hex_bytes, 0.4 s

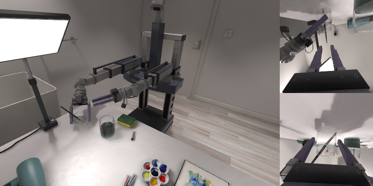R -309 499 578, 22 56 -80, 96 0 27, 80. L -228 397 610, -89 13 -43, 44 0 -90, 28. Camera 542, 2 48 88, 100 -4 0

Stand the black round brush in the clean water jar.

A027FD50B800800800000800800801800800800A5A
